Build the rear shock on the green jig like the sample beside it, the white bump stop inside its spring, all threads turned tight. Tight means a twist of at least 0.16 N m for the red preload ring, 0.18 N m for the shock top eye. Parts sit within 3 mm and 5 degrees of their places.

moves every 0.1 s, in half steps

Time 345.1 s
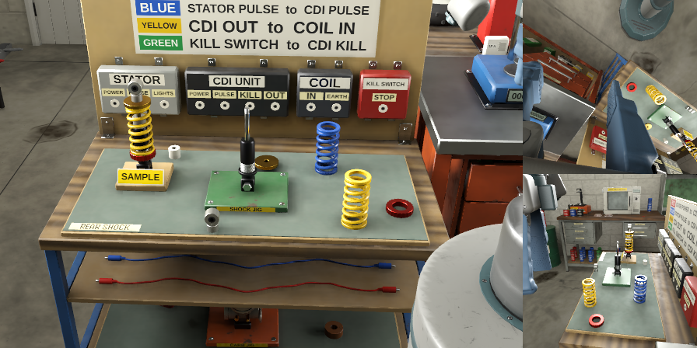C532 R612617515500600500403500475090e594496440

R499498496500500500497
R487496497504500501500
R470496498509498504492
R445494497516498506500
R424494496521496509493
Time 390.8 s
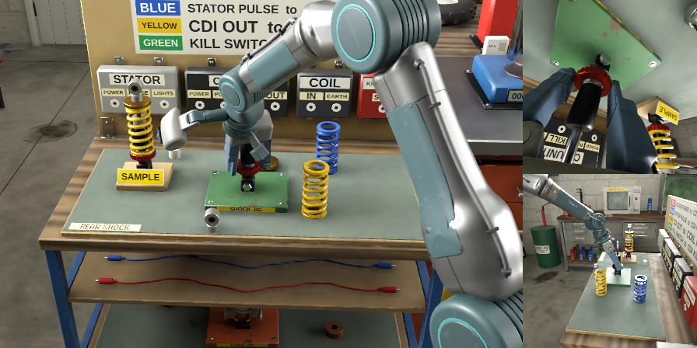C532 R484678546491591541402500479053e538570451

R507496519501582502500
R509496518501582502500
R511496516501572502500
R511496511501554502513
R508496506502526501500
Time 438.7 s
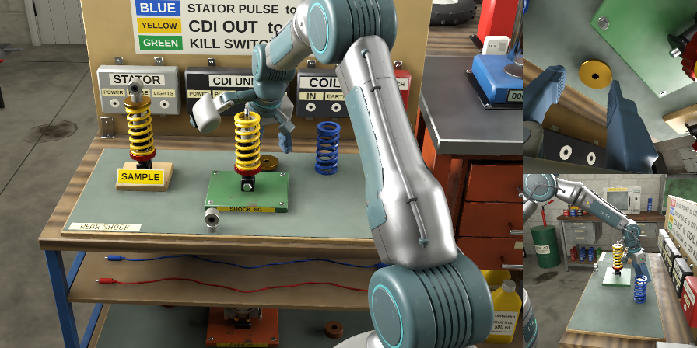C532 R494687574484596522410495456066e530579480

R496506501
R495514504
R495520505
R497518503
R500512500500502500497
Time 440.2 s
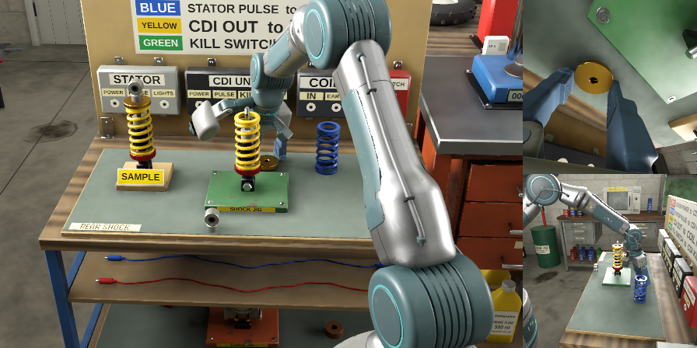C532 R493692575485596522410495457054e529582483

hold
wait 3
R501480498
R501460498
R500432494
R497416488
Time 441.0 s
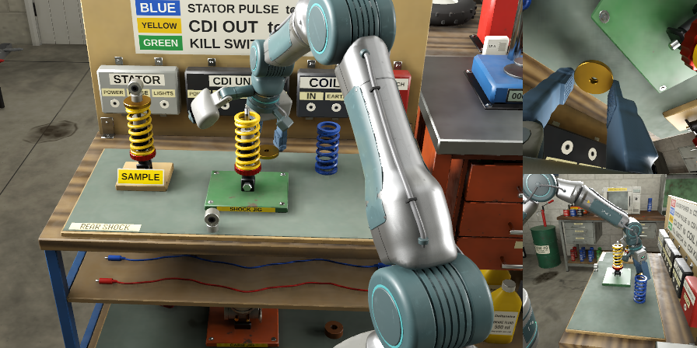C532 R493683575484596522410495457054e530579480

R493394481
R494382477
R493376473
R492376471
R489378468
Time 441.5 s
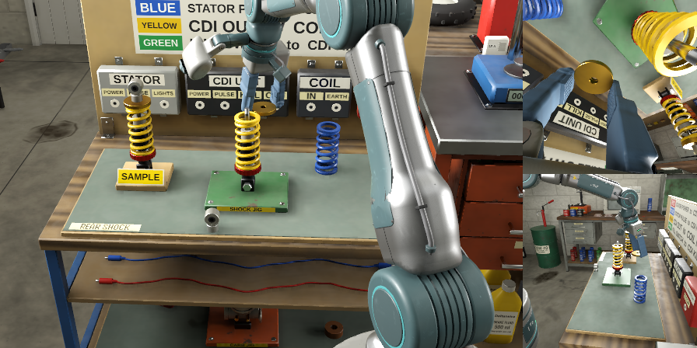C532 R491652568485596522410495457054e532569468

R487382460
R480402435499500498500
R474426414
R474464414
R479494431
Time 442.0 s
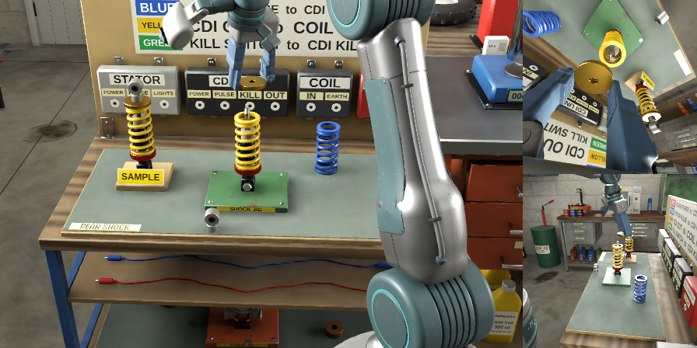C532 R485633550486596522410497457054e534560452

R485510454
R493508473
R498502486
hold
hold
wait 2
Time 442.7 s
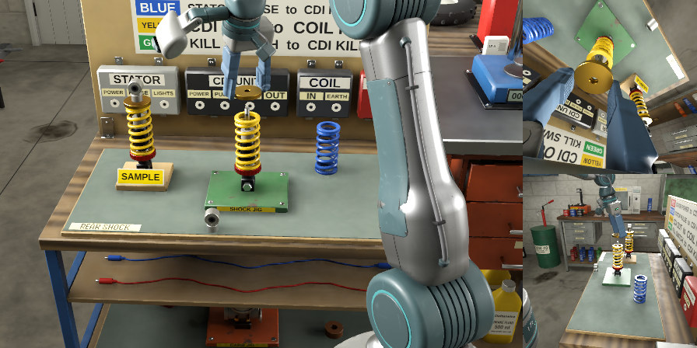C532 R484635545485597522410496457054e535558447

R501498498
R501504498501500502500
R501506498
R501508498
R501508498
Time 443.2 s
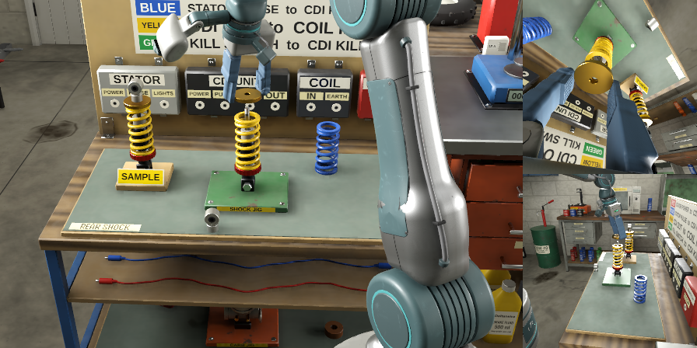C532 R483637545485596522410495457054e535558447

R501508498
R501508498501498502500
R501508498
R501508498500500500500
R501506498
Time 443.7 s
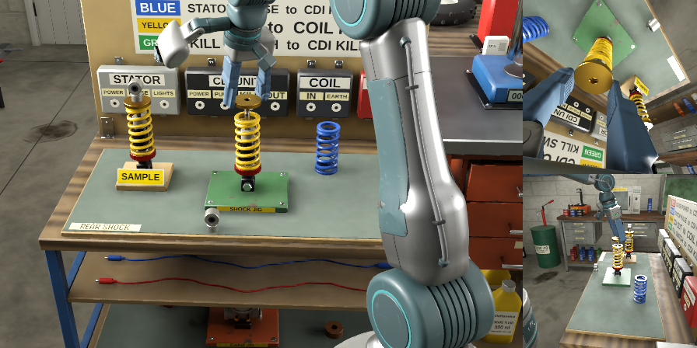C532 R483640545484596522410495456054e535558448

R502508499
R502508499
R501508498
R501506498
R501506498
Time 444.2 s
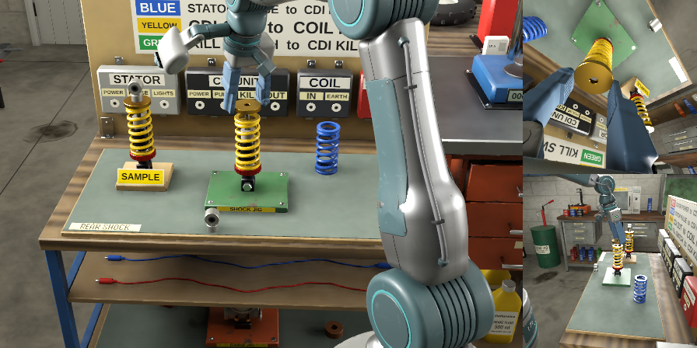C532 R483643545484596522410495456054e535558448

R501508498
R501508498
R501508498
R501508498
R502508499
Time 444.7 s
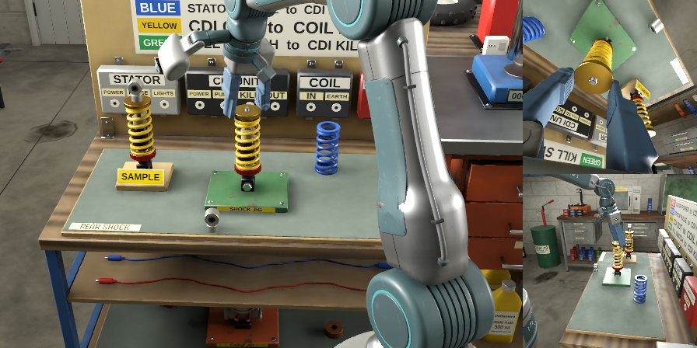C532 R483646545484596522410495456054e534558449

R502506499
R502506499
R501504498
R501502498
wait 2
R501500498501500502513
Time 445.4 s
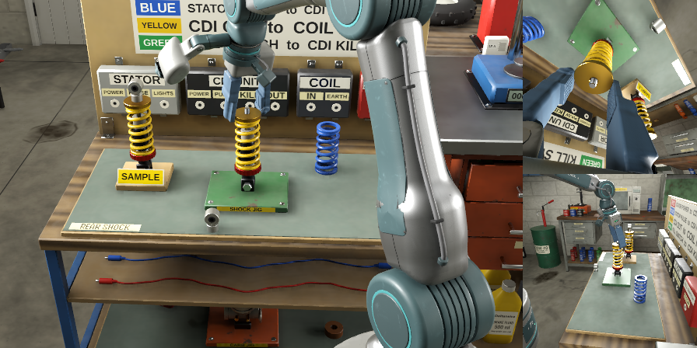C532 R483647545484596522410495456054e534559449

hold
hold
hold
hold
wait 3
R499498496
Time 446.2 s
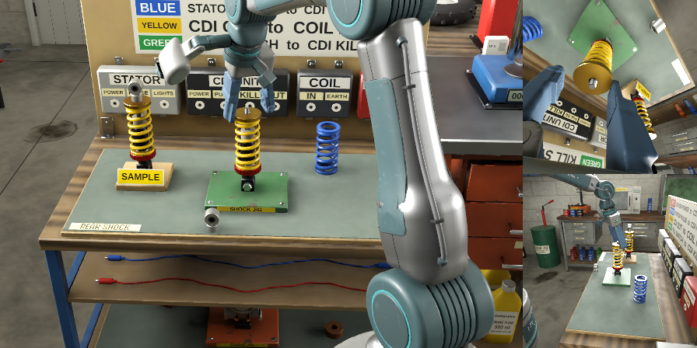C532 R483648545484596522410495456067e534559449

R500494492
R506478478
R515460458498502499497
R519450434498506499500
R513460420495512497490
